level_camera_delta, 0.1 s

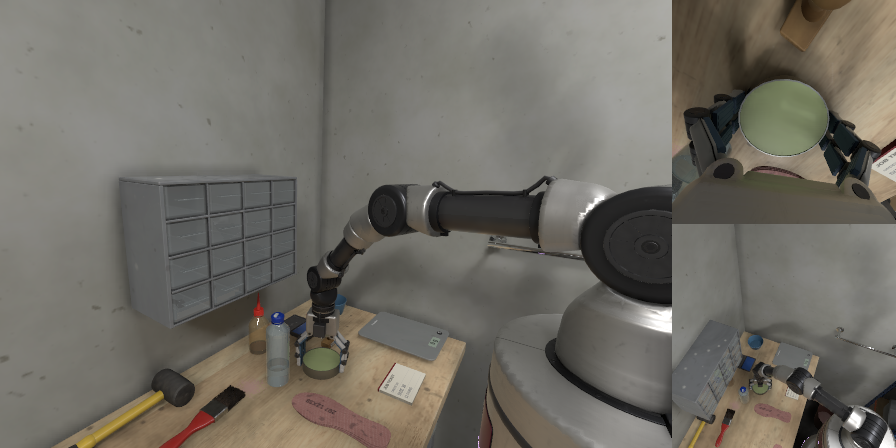R -23 562 795, 0 100 0, 98 0 -20, 108. Camera 575, 1 19 98, 100 -3 0

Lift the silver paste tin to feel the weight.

R500500500500500500512
